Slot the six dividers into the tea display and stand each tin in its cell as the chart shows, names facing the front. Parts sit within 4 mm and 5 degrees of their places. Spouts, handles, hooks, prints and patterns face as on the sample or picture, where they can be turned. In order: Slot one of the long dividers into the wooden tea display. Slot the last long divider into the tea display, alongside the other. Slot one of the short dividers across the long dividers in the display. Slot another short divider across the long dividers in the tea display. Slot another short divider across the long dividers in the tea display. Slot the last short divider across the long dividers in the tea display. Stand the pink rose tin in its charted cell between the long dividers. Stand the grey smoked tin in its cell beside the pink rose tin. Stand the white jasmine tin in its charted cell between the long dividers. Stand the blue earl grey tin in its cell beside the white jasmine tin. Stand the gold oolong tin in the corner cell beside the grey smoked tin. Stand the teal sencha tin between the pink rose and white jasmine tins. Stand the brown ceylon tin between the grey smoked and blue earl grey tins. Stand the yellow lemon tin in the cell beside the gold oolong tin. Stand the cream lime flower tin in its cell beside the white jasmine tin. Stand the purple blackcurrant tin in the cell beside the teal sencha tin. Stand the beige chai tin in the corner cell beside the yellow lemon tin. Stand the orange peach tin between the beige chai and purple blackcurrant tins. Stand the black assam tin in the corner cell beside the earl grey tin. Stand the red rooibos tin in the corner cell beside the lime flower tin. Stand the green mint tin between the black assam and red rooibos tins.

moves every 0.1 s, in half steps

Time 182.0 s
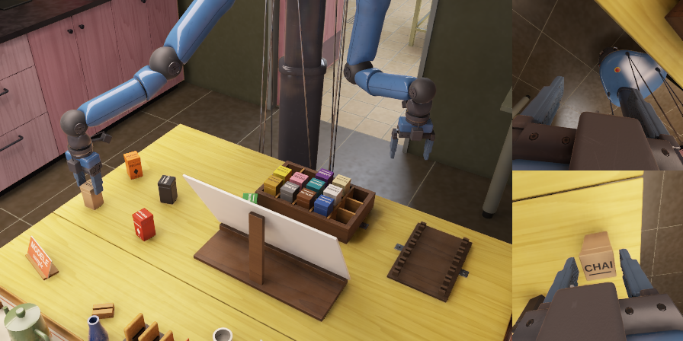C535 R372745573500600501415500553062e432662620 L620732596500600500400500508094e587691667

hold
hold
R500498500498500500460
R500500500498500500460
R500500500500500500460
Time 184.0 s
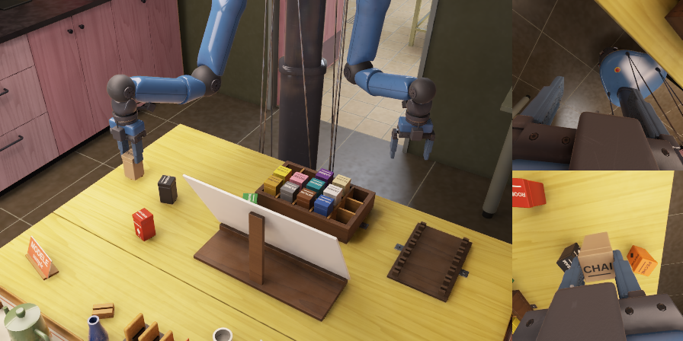C535 R407720579499600500415499553043e460684635 L620732596500600500400500508094e587691667

R605490524491500506500
R607494524489500506500
R607496524491500502500
R607500524494500501500
R608502522496500499500
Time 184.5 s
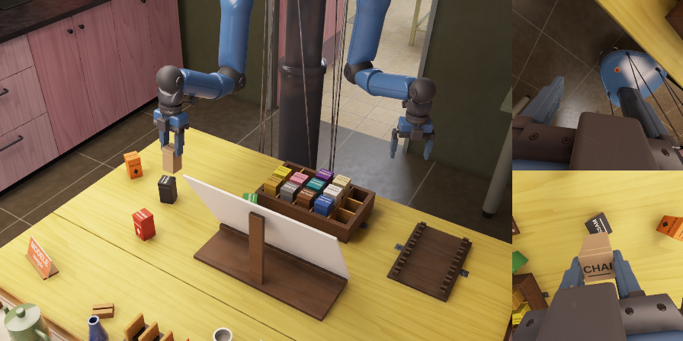C535 R436718585494599492415499553043e479691651 L620732596500600500400500508094e587691667

R608502520496500497500
R608500520497500495500
R610500520
R610500520499500494500
R610502518
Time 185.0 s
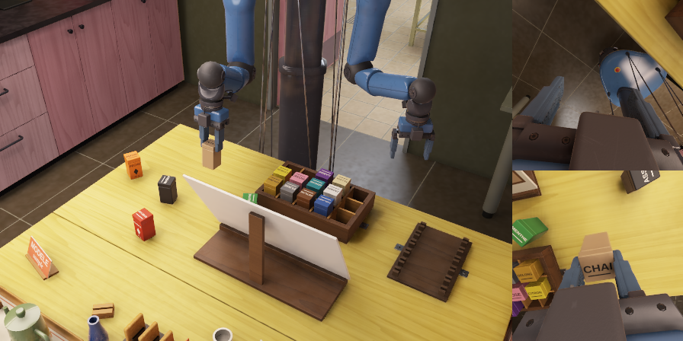C535 R468718590497599489416503554043e487692667 L620732596500600500400500508094e587691667

R610502518501500494500
R610500518501500492500
R610500518
R610502518501500494500
R610502520501500492500
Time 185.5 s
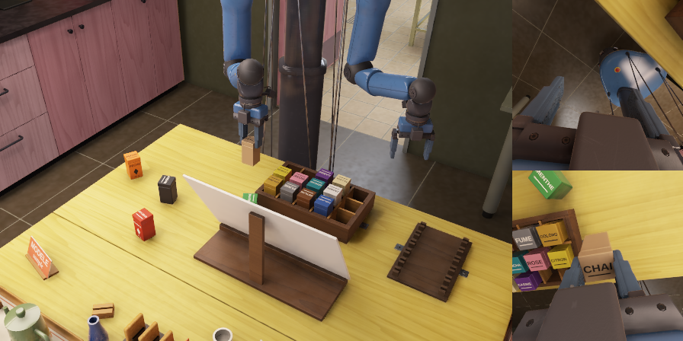C535 R498718595501599490416506554043e484691673 L620732596500600500400500508094e587691667

R610500520501500492500
R609500518501500494500
R597502516501500494500
R581502513501500494500
R559506509503500496500
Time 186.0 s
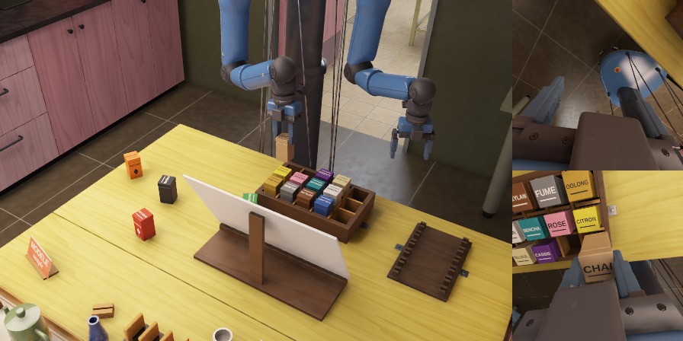C535 R523719599505599491416509554043e482692668 L620732596500600500400500508094e587691667

R540508503
R520506500
R508502501
hold
hold
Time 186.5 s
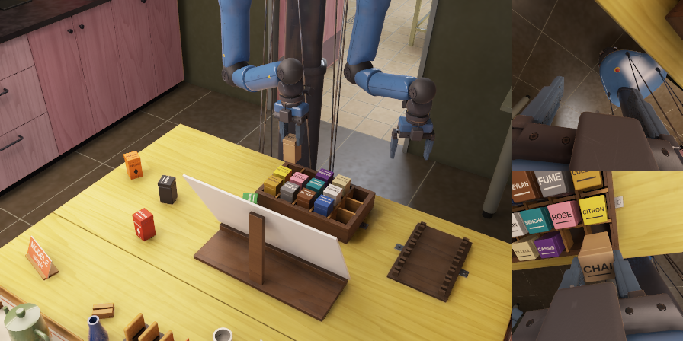C535 R527720599506599492416509554043e483692666 L620732596500600500400500508094e587691667

R501518496507500505500
R503540492513500508500
R505558493511500508500
R503566496507500505500
R500564498
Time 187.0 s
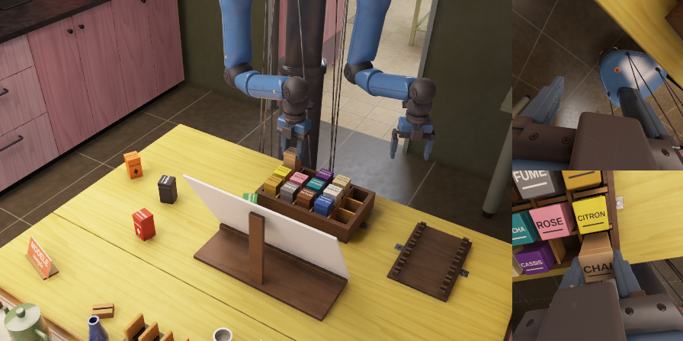C535 R528733598500600500416500554043e485692663 L620732596500600500400500508094e587691667

R500554500
R500540502500500500500
R500528502500500500510
R500516500500500500504
R500506500
